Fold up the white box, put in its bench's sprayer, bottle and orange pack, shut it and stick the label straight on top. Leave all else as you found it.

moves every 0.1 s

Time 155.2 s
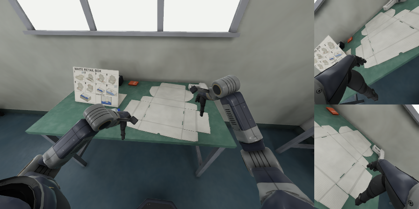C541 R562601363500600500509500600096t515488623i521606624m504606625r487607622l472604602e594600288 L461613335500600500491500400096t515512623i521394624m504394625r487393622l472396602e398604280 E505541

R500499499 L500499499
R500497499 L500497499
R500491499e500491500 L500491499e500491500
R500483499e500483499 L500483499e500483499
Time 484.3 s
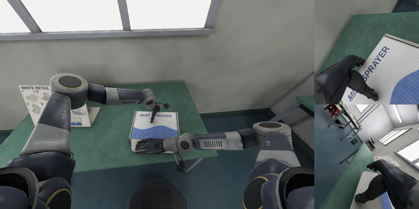C548 R487654301459589520409462483096t519495624i521604625m504607625r487607622l472604602e603587293 L497649359490597477464475410096t515512623i521396625m504394625r487393622l473398603e430556316 E500548

R498515494505501501500t498497499e505542462
R498515497508504502500e506552446
R497505501507504502500t495497500e501531465 L500498499498500501500
R498494503503501501500e500507491 L500497501496500502500
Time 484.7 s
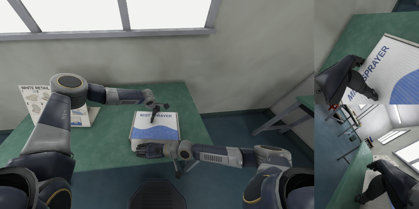C548 R487659300459586529409463483096t519493623i521604625m504607625r487607622l472604602e604604276 L497649359490596476464474410096t515512623i521394624m504394625r487393622l473398603e430556316 E500548

R499487505501498501500t495499500 L501497502493501503500
R500483508501497500500t493500499 L501497503492501503500
R500481509501496500500t491500499e502485516 L501496502492500503500
R500480509501495500500t490500499e502490509 L501496500492500503500i500502501
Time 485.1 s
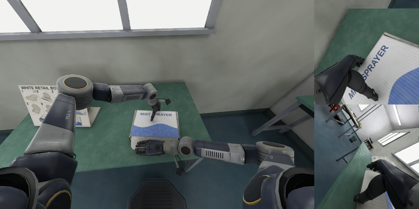C548 R487653301458586528410462480096t522493623i521604625m504607625r487607622l472604602e606600279 L497647360486593465466462414096t515512623i521391623m504394625r487393622l473398603e434558317 E500548

R501479510501495500500t489499499e501492507 L502496500491501504500
R501478512501495500500t488499499 L502496500491501504500i501505502
R500480512502495500500t487499499 L502497500491500503500i501507503
R500481511502495500500t487499499 L502497500492500503500i502508503l499498499
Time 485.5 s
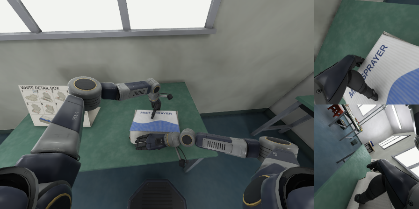C548 R488644305456586526411462475096t519494623i521604625m504607625r487607622l472604602e606597281 L498646361481586453468450420096t515512623i520390622m504393625r487393622l473398603e440561318 E500548

R501485511501495500500 L501497500493501503500i502508503
R501488511501495500500t491500499 L501498499494501502500i502508503
R500492511 L501498497495501502500i502508503
R500495512501498500500 Li502508503
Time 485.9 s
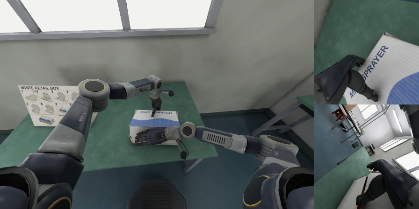C548 R488640309455586523413462470096t514494623i521604625m504607625r487607622l472604602e605596282 L498645361478581446470442425096t515514623i521392623m504393625r487393622l472396602e447563318 E500548

R502496511499498499500 L499501496502500499500i502509503
R505495508497498499500t495499499 L498502494506500497500t500498501e486492500
R506494507497498499500t495498499 L497503493508501497500t501496501e482491499
R507493507498498498500 L497505492509501497500t501494502i500506502
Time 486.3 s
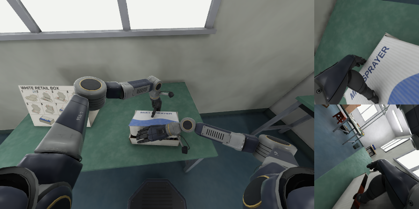C548 R490639312455587518413461469093t515497623i521604625m504607625r487607622l472604602e605597282 L498645361480585451469447421096t515517621i522396625m504393625r487393622l472396602e443560318 E500548

R507493504t494496499 L497506493509500496500t500492503
R506496500 L497505494507500496500t500492503
R505498498501500500500t495497499e505497497 L497505495506501498500i500504501
R504499497t495497499 L497505495505501498500t499492502i500504501
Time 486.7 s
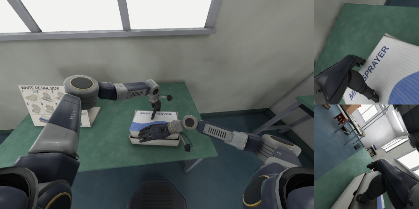C548 R493638313455588517413462469095t515496623i521604625m504607625r487607622l472604602e607596282 L498646360483590459467456417096t516515622i521396625m504393625r487393622l472396602e437558317 E500548

R503499499501500500500 Lt498491502
Rt496496499 L498504496502500499500t498490503i501503501
R500498501
R500498501501500500500 Lt498489503i501502500
